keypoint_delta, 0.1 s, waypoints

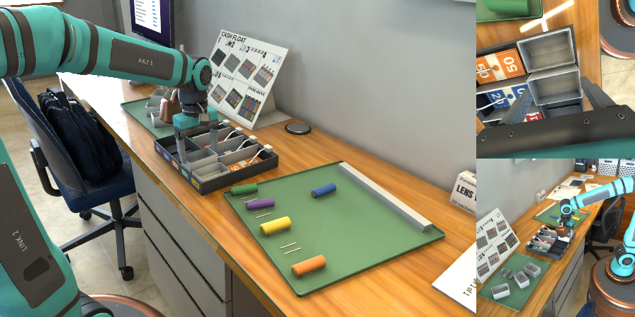R -107 488 872, 3 100 -1, -82 2 -57, 87. Camera 561, 0 50 87, 100 0 0

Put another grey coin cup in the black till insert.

R500509505491502487508498498
